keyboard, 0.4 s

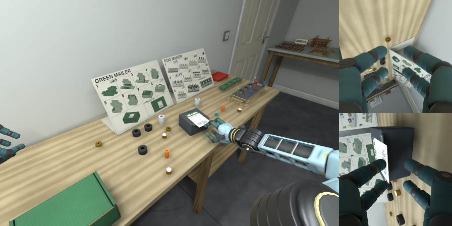R 192 503 593, -47 41 78, 21 91 -35, 24, tips 19 -20 131, 19 20 131, -19 20 131, -19 -20 131. L -466 358 347, 18 72 67, -61 -45 65, 22, tips 19 19 131, 19 -19 131, -19 -19 131, -19 19 131. Base. Head -41 35. Camera 580, 0 57 82, 100 0 0

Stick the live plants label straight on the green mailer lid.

R> a4 w9 L> x1
